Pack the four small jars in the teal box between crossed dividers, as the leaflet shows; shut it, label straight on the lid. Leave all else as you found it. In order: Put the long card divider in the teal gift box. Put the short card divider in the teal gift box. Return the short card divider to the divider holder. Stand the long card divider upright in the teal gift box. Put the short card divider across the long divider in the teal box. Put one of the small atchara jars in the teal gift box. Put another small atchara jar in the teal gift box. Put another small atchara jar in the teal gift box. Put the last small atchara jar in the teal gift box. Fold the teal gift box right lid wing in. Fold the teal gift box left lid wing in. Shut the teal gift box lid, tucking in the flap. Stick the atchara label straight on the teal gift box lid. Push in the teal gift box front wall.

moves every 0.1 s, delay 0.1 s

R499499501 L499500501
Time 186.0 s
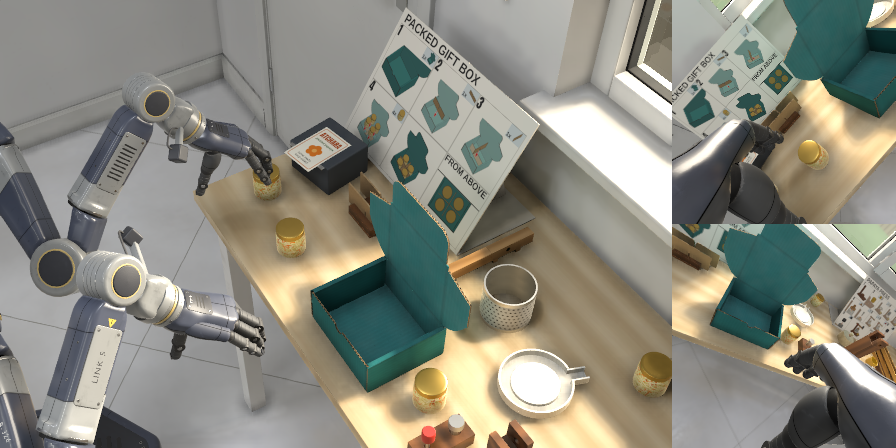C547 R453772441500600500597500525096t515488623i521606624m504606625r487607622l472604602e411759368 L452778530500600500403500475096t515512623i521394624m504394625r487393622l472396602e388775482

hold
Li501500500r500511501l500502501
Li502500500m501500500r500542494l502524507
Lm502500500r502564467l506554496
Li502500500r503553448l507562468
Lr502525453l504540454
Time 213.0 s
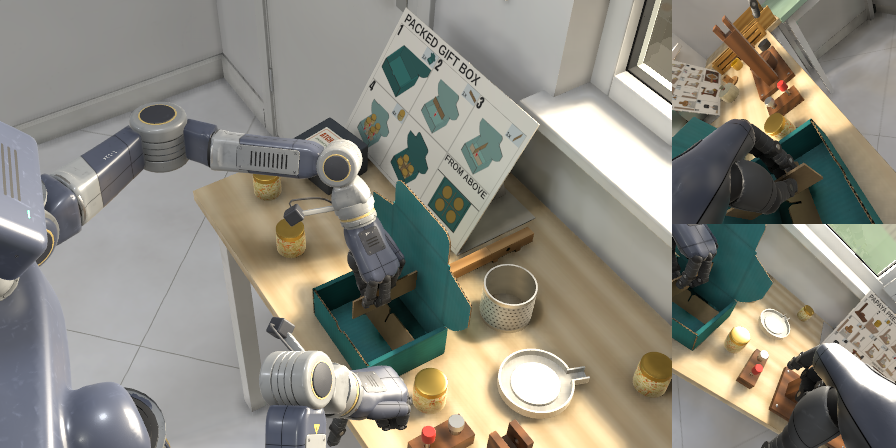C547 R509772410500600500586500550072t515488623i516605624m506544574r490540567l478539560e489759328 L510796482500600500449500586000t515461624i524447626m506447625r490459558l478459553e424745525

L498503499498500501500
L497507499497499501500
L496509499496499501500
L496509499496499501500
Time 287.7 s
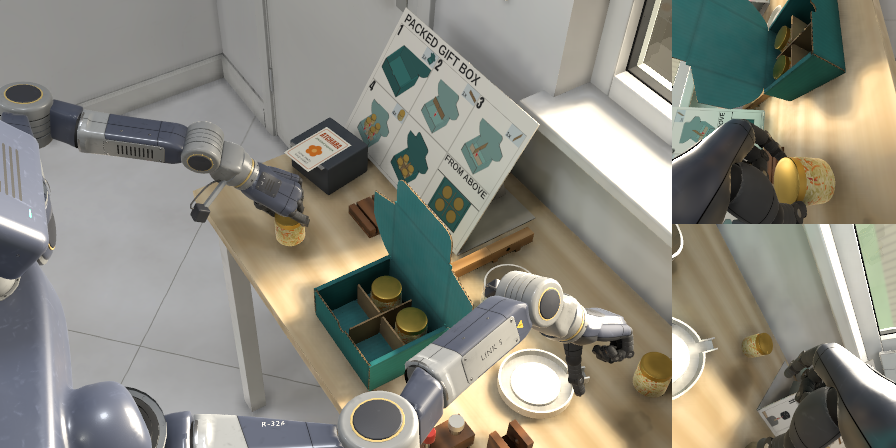C547 R594784437527591467577500564051t515501624i515592625m507543574r490540566l479539559e509731377 L474800535518591538409500542032t515486624i515423625m506455562r490457556l478458551e366742538

L511467479e516479504
L519479468500501501500
L524491460
L526498458501501500500
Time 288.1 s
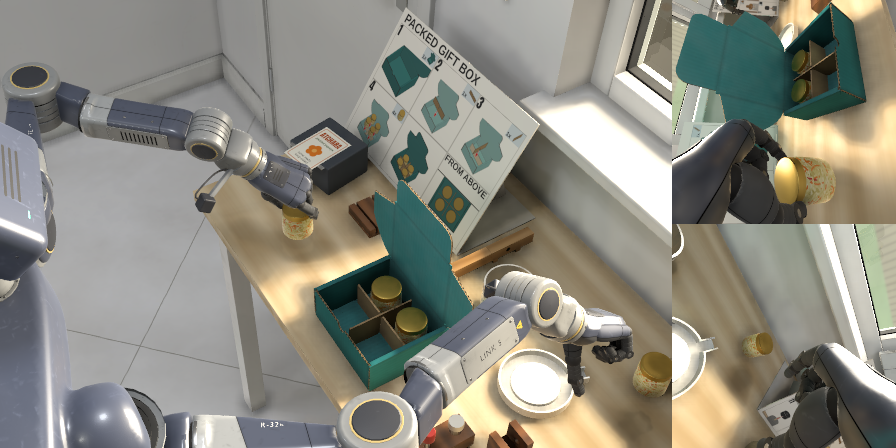C547 R594784437527591467577500564051t515501624i515592625m507543574r490540566l479539559e509731377 L482790523517591538410499543032t515486624i515423625m506455562r490457556l478458551e376736539

L525501457500502499500
L524500457500502499500e543501497
Re500502502 L524500458e545500494
L524500458500501500500e545501491
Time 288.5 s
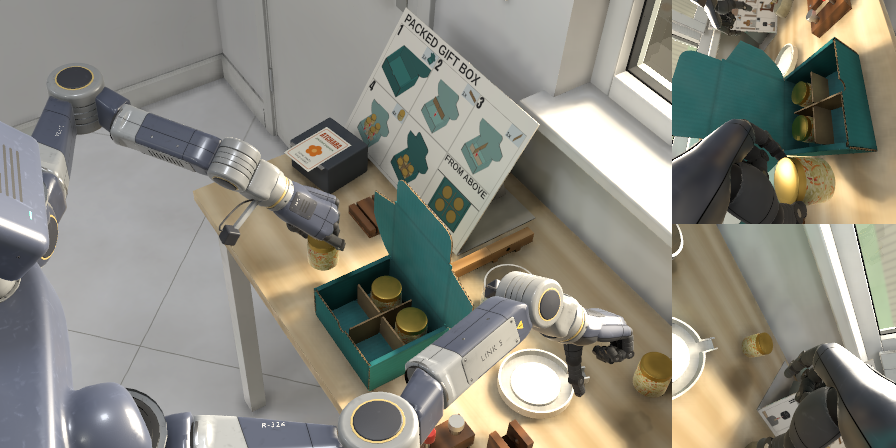C547 R594784437527591468577500564051t515501624i515592625m507543574r490540566l479539559e509731377 L493791504519591538411500545032t515486624i515423625m506455562r490457556l478458551e395736538

Re500498504 L525501457500502500500
L523501461
L513500476
L503499491
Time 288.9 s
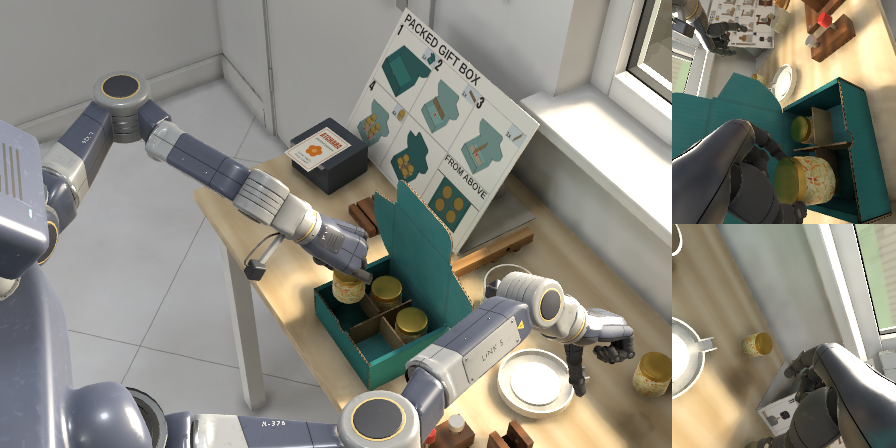C547 R595784437527591468577500564051t515501624i515592625m507543574r490540566l479539559e509730377 L503792490519591538412499547032t515486624i515423625m506455562r490457556l478458551e409737534

hold
hold
hold
hold
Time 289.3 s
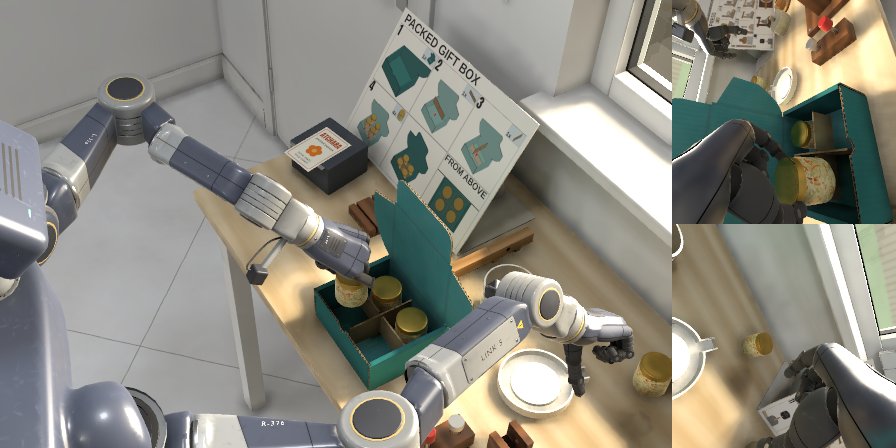C547 R594784437527591467577500564051t515501624i515592625m507543574r490540566l479539559e509730377 L503792489519591538411500546032t515486624i515423625m506455562r490457556l478458551e411738533

L500511500
L500523500
L499529500
L499529500
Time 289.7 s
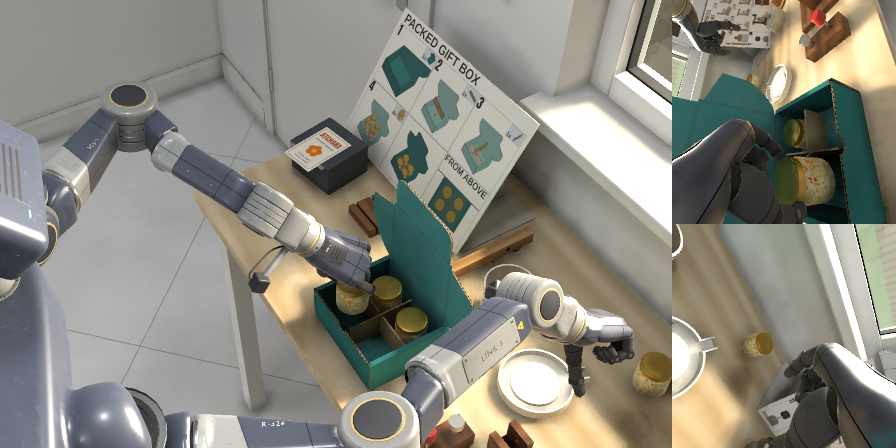C547 R595784436527591467577500564051t515501624i515592625m507543574r490540566l479539559e509730377 L503800489519591538411499546032t515486624i515423625m506455562r490457556l478458551e411743533

L499527500e500516498
L499524499e500513498
L498518499e500511498
L498511500t501486498i501514498e499508499
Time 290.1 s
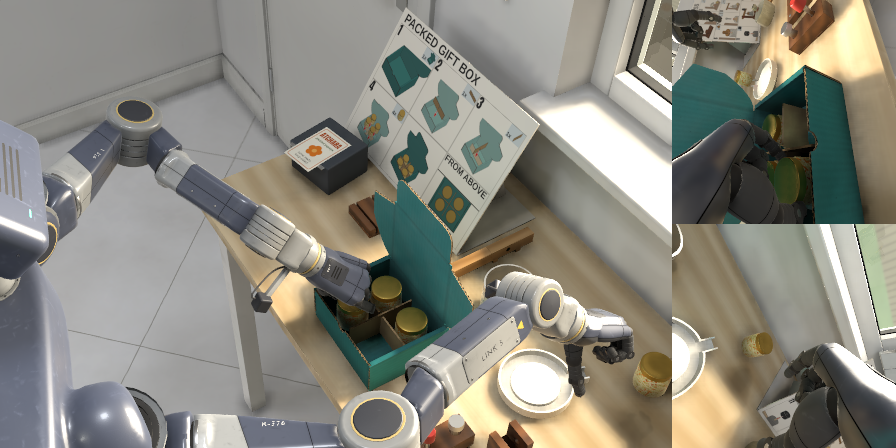C547 R595784437527591467577500564051t515501624i515592625m507543574r490540566l479539559e509730377 L503810489519591537411500547032t515486624i515423625m506455562r490457556l478458551e411748532

Lt500495500i500505500e501502499
L499500500t500501500i500499500
Lt500502500i500498500
Lt500503500i500497500
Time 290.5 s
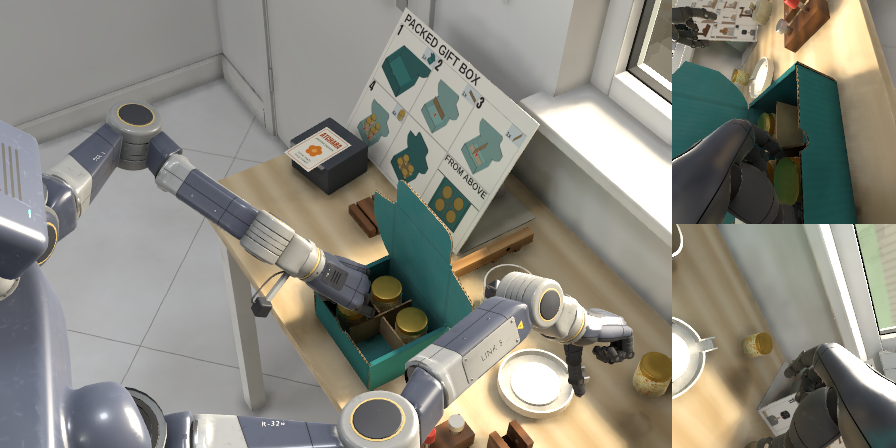C547 R594784436527591467577500564051t515501624i515592625m507543574r490540566l479539559e509730377 L503812489519591538411500546035t515488624i515422625m506455562r490457556l478458551e411750532

Lt500504500i500496500
Li500495500m500501505r500502504l500501501
Lt500501500m500501506r500501503l501502506
Lm500499507r500502507l500501504
Lm500500506r500500504l500501503
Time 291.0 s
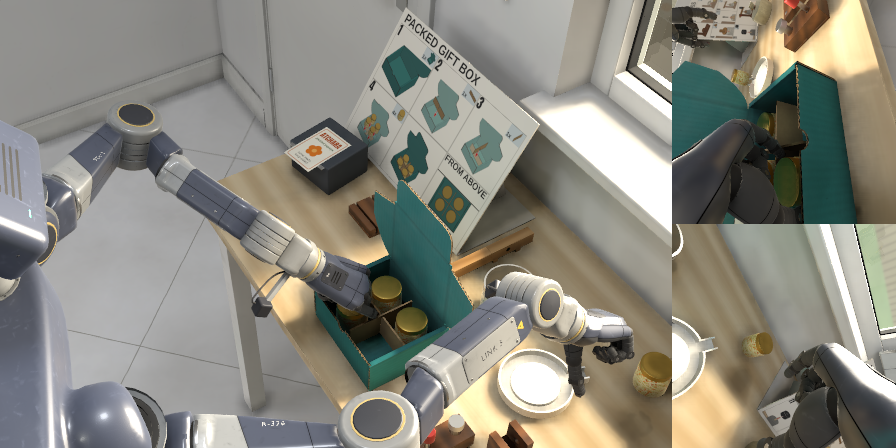C547 R595784436527591467577500564051t515501624i515592625m507543574r490540566l479539559e509730377 L503812489519591538411500546040t515492624i515416625m506456567r490458559l479460554e411750532

Lm500500506r500500504l500500502
Lr500500502
Lr500500502
L499496500r500500502l500500502
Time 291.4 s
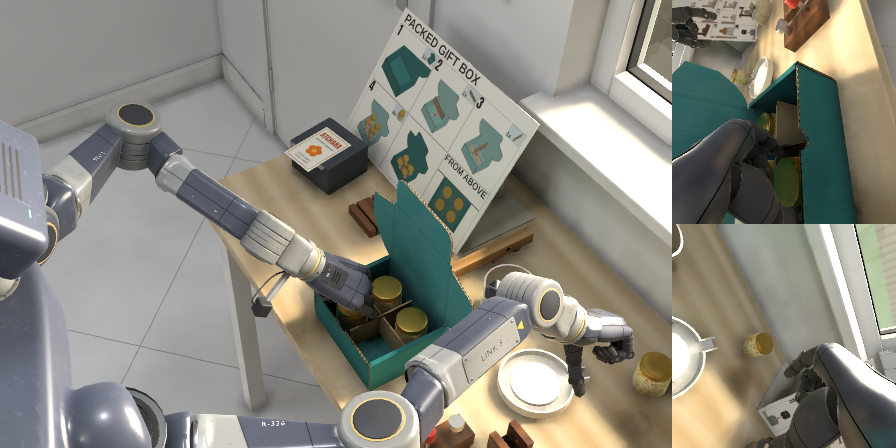C547 R595784436527591467577500564051t515501624i515592625m507543574r490540566l479539559e509730377 L503812489519591538411500546040t515491624i515416625m506456574r490459564l478460557e411750532

L499482500r500500502
L498466500t500496500i500504500r500501502l501501502
L491461503499498500500t500489500i500512500
L482465508499497500500t500489500i500512500e486477508
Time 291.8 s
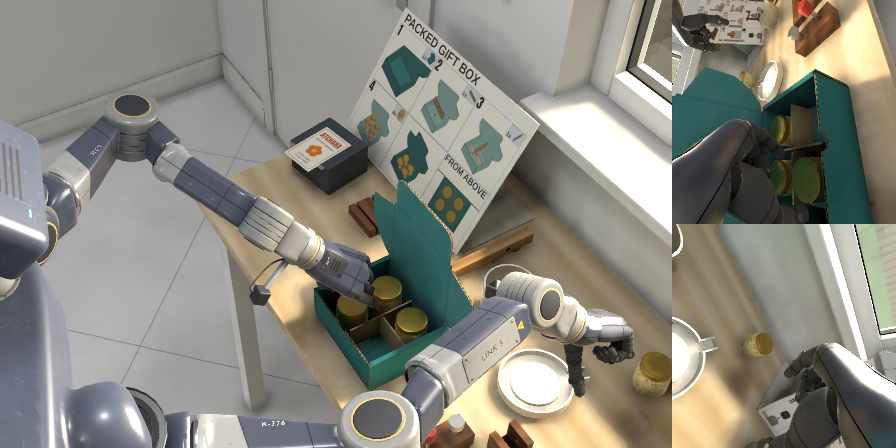C547 R595784437527591467577500564051t515501624i515592625m507543574r490540566l479539559e509730377 L503802489519591537411500546038t515489625i515418625m506456574r490459566l479461559e411746533

L471474514498494501500t500490500i500512500
L463482517497492501500t500492500i500506500
L460486519497492501500t500500499i500504499
L460487520497492502500t500493498i501509498m500500498r500500498l500499498e460491508
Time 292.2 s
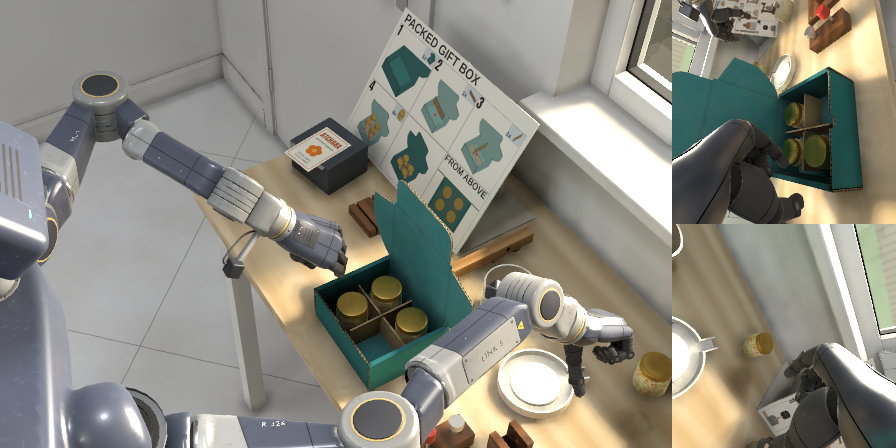C547 R594784436527591467577500564051t515501624i515592625m507543574r490540566l479539559e509730377 L489792496515592536407501538019t515477625i515431626m506456574r490460566l479461560e400739537

L460487519497491502500t499500500i500501500m500501500r500500499l500499500e459489506
L462489517497492502500t500493499i500506499m500500499r500500499l500500499e460493504
L477493510498495501500t500501501i499496501m500500501r500500501l500500501e475496501
L492497503t500497500i500502500
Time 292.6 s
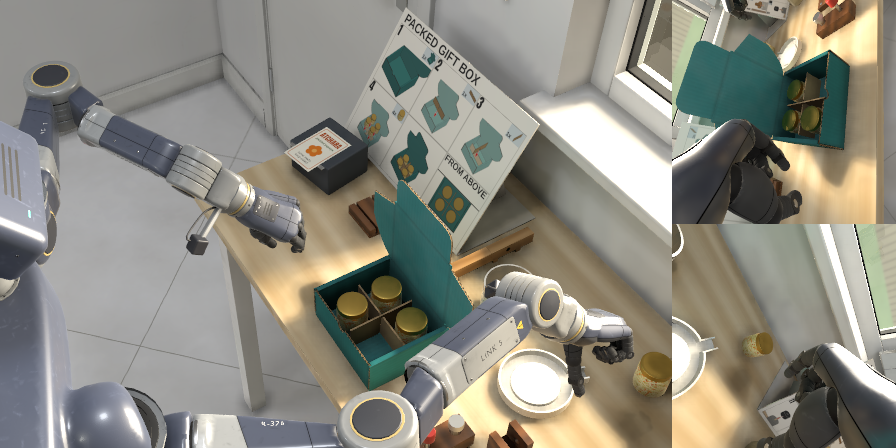C547 R594784437527591467577500564051t515501624i515592625m507543574r490540566l479539559e509730377 L472787504509594533404501526012t515473624i515436625m507456573r490460565l479461559e379735539

Lt500501501i500496501l500500501
hold
hold
Lt500501500
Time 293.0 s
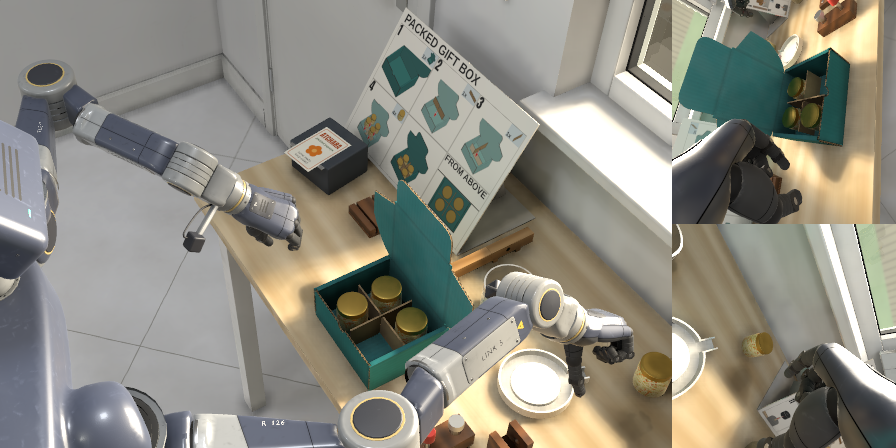C547 R595784437527591467577500564051t515501624i515592625m507543574r490540566l479539559e509730377 L473787504509594533403500526015t515474624i515433625m507456574r490460566l478461560e379735539

B503501500
B511505500
B522510500
B532515500
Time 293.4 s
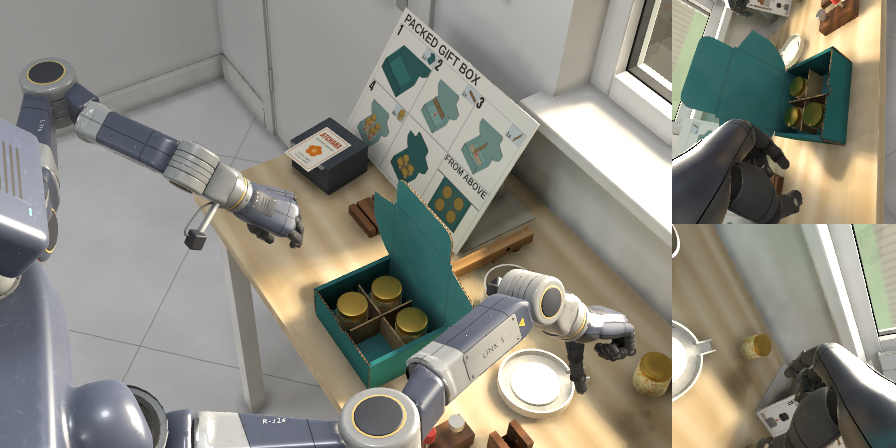C547 R596783438527591468577499564051t515501624i515592625m507543574r490540566l479539559e510730379 L474786505509594534403500526016t515475624i515432625m507456574r490460566l478461560e380735541

B540518500
B546520500
B548521500
L498499499 B546521500
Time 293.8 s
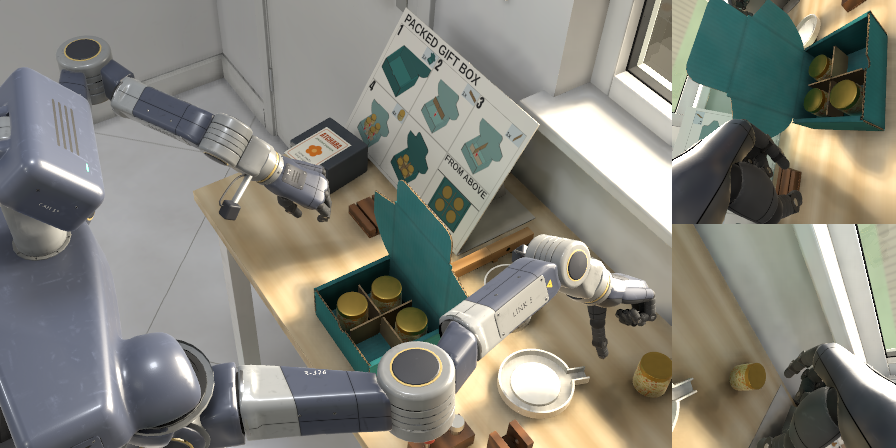C547 R608784456527591467577500564051t515501624i515592625m507543574r490540566l479539559e521731394 L486787523509594533403500526016t515475624i515432625m507456574r490460566l478461560e391735556

B541519500
B535516500
B526511500
B514506500
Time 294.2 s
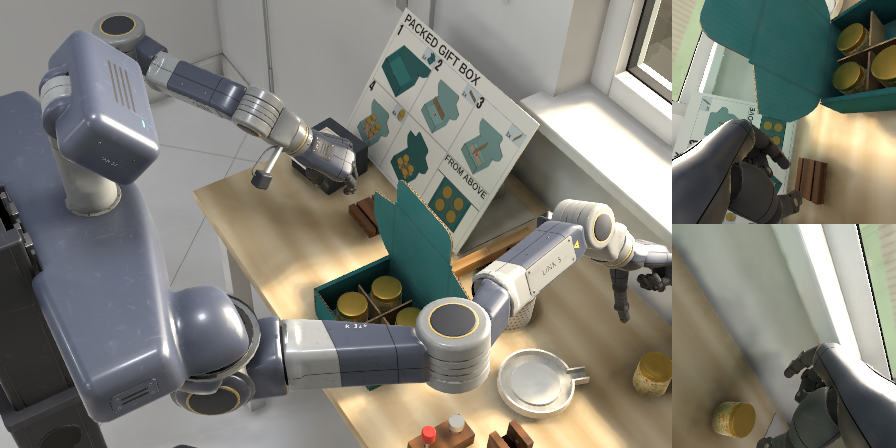C547 R619784471527590467577500564051t515501624i515592625m507543574r490540566l479539559e532730410 L497787539509594533403500526016t515475624i515432625m507456574r490460566l478461560e402735572

hold
hold
hold
hold
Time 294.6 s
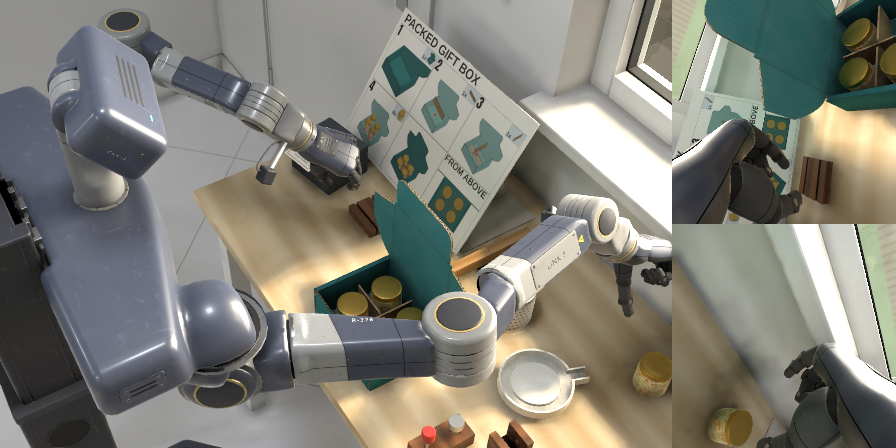C547 R620783472527590467577500564051t515501624i515592625m507543574r490540566l479539559e535730413 L498787539509594533403500526016t515475624i515432625m507456574r490460566l478461560e404735575

hold
hold
hold
hold
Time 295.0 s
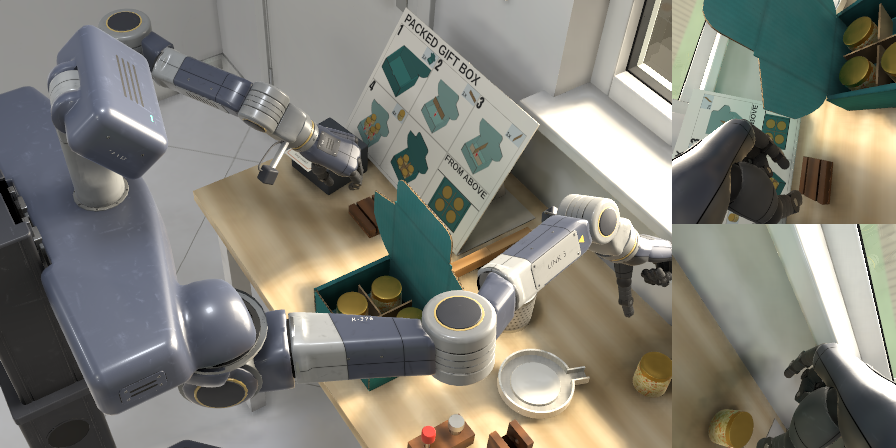C547 R620784473527591467577500564051t515501624i515592625m507543574r490540566l479539559e535731413 L499787540509594533403500526016t515475624i515432625m507456574r490460566l478461560e405735575

hold
hold
R507514486
R514529471
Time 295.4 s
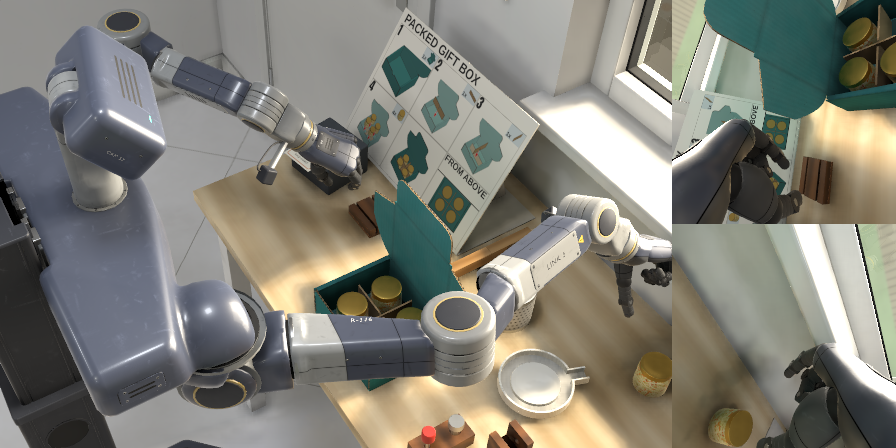C547 R621784472527591468577500564051t515501624i515592625m507543574r490540566l479539559e535730413 L498787540509594533403500526016t515475624i515432625m507456574r490460566l478461560e404735575

R517534464
R515531467
R509519480
hold
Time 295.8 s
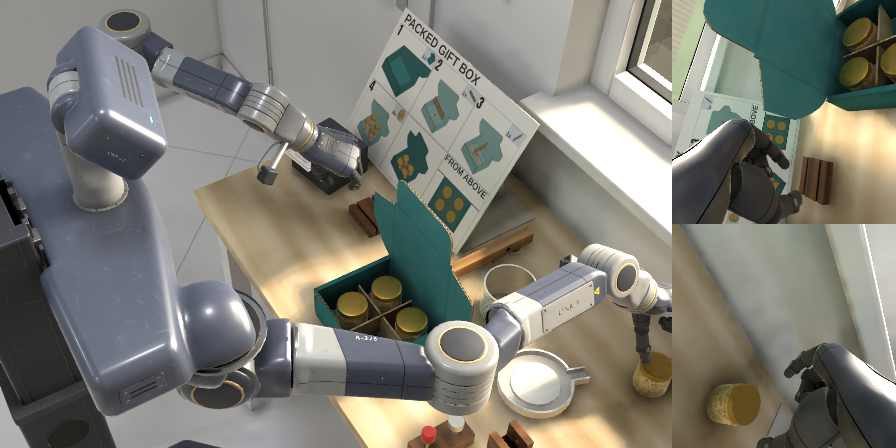C547 R628799458527591467577500564051t515501624i515592625m507543574r490540566l479539559e535739408 L498787540509594533403500526016t515475624i515432625m507456574r490460566l478461560e404735575

R498499500
hold
R499501499t500504500i500496500
R498514500500499500500t500505500i500495500
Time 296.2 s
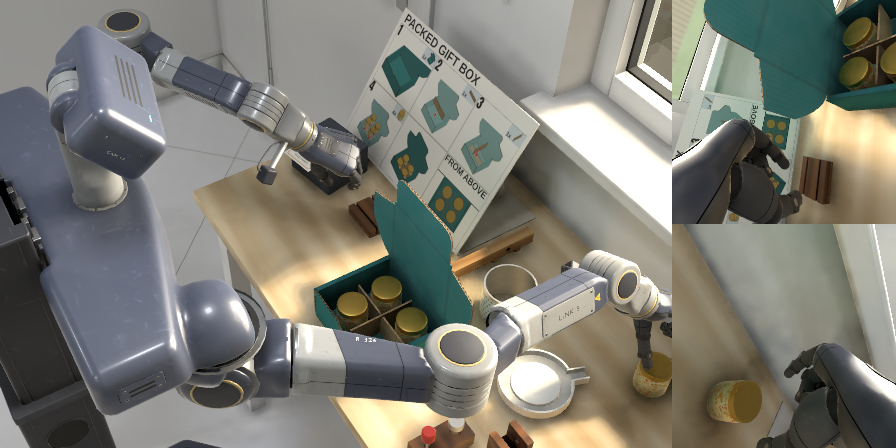C547 R628799458527591467577500564051t515501624i515592625m507543574r490540566l479539559e535740408 L498787540509594533403500526016t515475624i515432625m507456574r490460566l478461560e404735575

R497528502t500505500i500495500e499513509
R497531502
R498525501t500508500i500492500m500500498r500500498l500500499
R499514499t500502500i500497500m499500500r499500500l501500500
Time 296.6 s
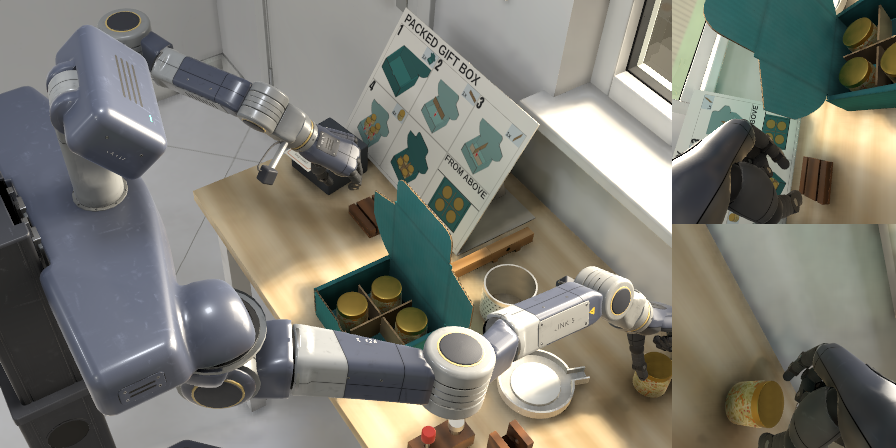C547 R628810459527591468576500565044t515506624i515586625m507543574r490540566l479539559e534745410 L498787540509594533403500526016t515475624i515432625m507456574r490460566l478461560e404735575

Rt500500499i500501500r500500501
Rt500497500m500500501r500500501l500500501
Rt500503500i500495500
Rt500506500i500495500
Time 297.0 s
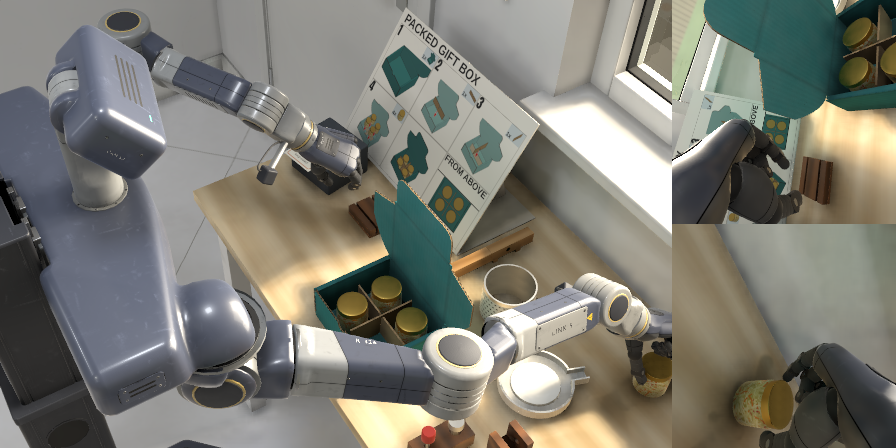C547 R628813458527591468576500565042t515508624i515586625m506543574r490540566l479539560e534747411 L498787540509594533403500526016t515475624i515432625m507456574r490460566l478461560e404735575

hold
Rt500504500i500495500
Rt500504500
Rt500499500i500499500
Rt500506500i500494500m500500499r500500499l501500499
Rt501512499i501488498m500500497r500500497l501500497
Rt501518498i501483497
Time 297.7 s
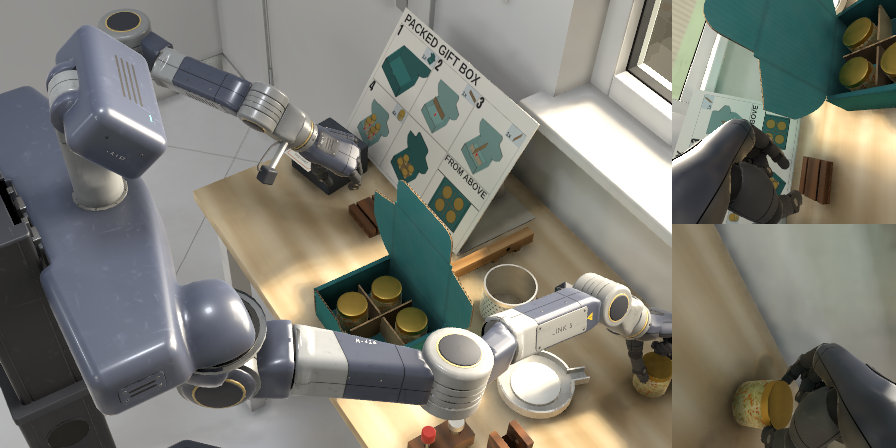C547 R628813459527591468576500565033t515513624i515579626m506543574r490540566l479539559e534747411 L498787540509594533403500526016t515475624i515432625m507456574r490460566l478461560e404735575

Ri502483497m500500497r500500497
Rt501519497i502482497m500500497r500500497l501501497
Rm500500497
Rm500500497r500500497
R498496499m500500497r500500497l500500498
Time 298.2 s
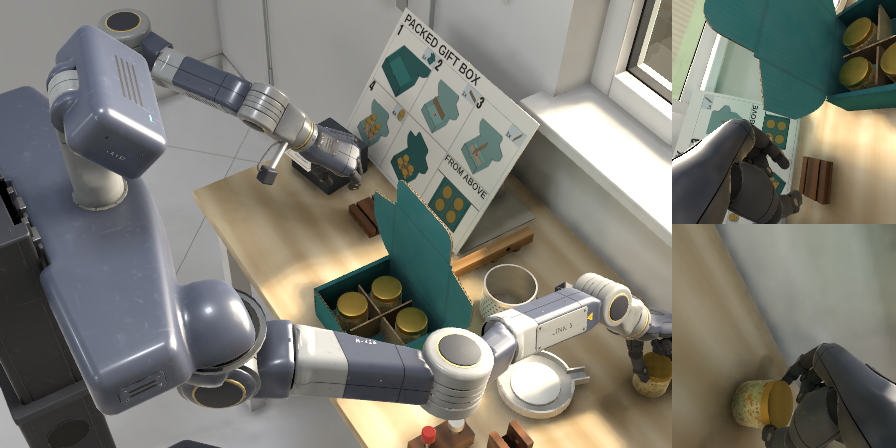C547 R628813459527591468576500565031t515515624i515578625m506543568r490540561l479540555e534747411 L498787540509594533403500526016t515475624i515432625m507456574r490460566l478461560e404735575

R498480500
R496462502m500500497r500501497l500500498
R489454510e502475493
R482456519e501473498
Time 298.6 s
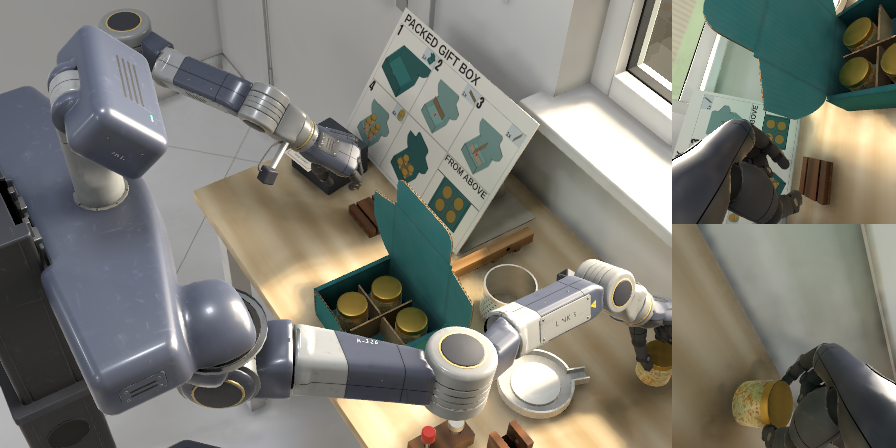C547 R627802459527591468576500565031t515515624i515578625m507543566r490540558l479540553e534743409 L498787540509594533403500526016t515475624i515432625m507456574r490460566l478461560e404735575

R475460527m500501498r499501499l500501499e500473503
R474466529
R482480519
R493493506m500501499r500501499l500501499
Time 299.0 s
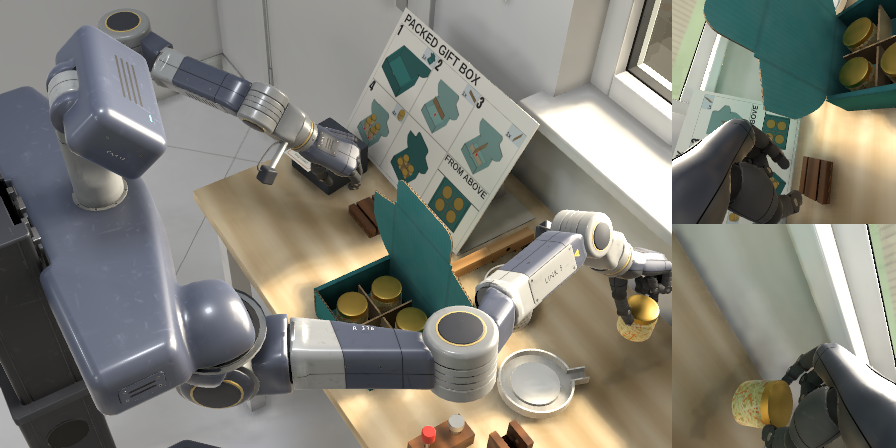C547 R617787471528590468576500565032t515515624i515578625m507544563r490541557l478541552e535731408 L498787540509594533403500526016t515475624i515432625m507456574r490460566l478461560e404735575

hold
hold
B499500500
B492497500
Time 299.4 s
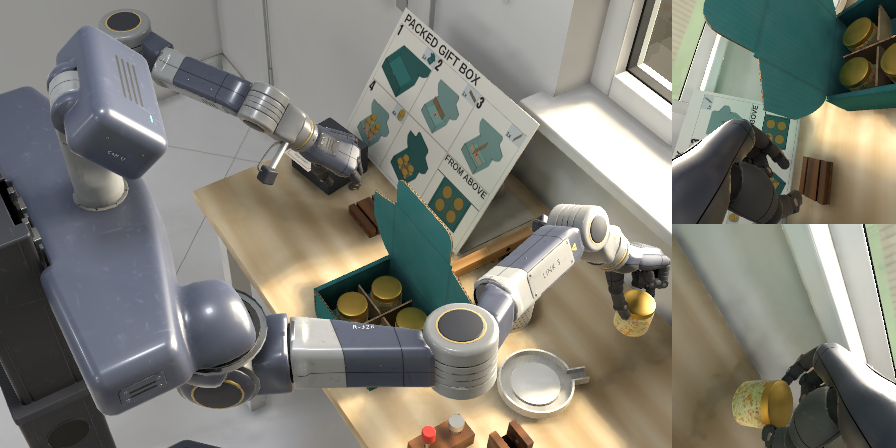C547 R617787471527591468576500565032t515515624i515578625m506545563r490542556l478542551e535730409 L498787540509594533403500526016t515475624i515432625m507456574r490460566l478461560e404735575

B480492500
B466487500
R496495494 B455483499
B448480499
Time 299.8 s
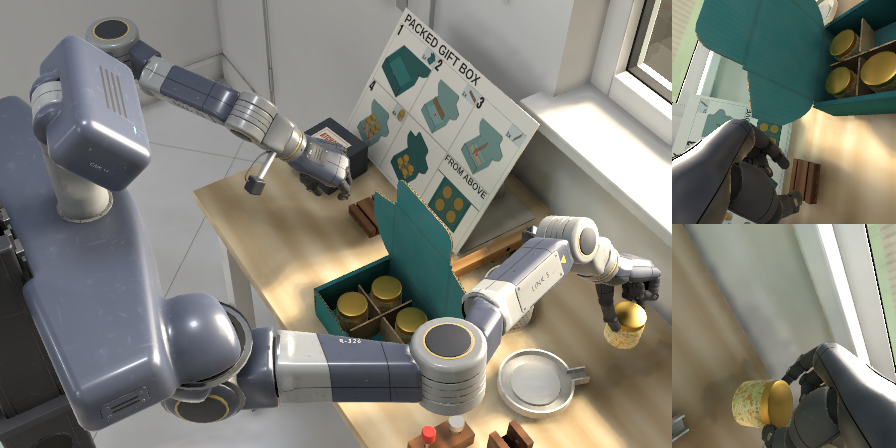C547 R610787463527591467576500565032t515515624i515578625m506545563r490542556l478542551e529730401 L492788532509594533403500526016t515475624i515432625m507456574r490460566l478461560e399735569

B447479499
B450481500
B458484500
B470488500
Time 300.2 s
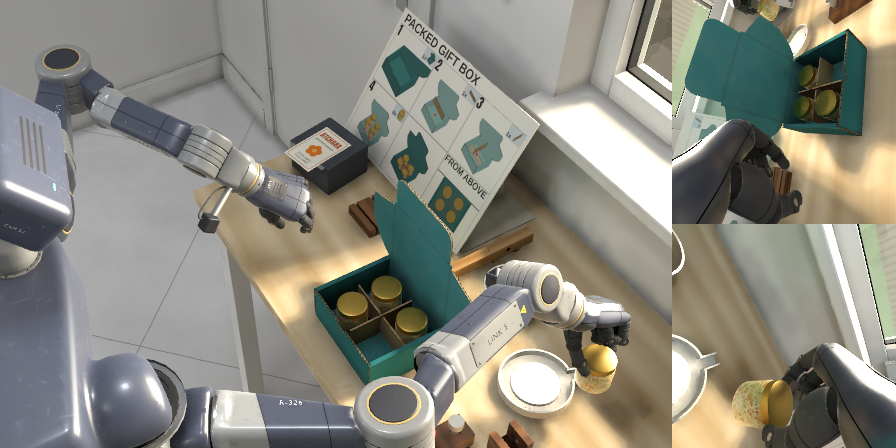C547 R593786441527591468576500564032t515515624i515578625m506545563r490542556l478542551e511731379 L475787510509594533403500526016t515475624i515432625m507456574r490460566l478461560e381735546

B484494499
hold
hold
hold
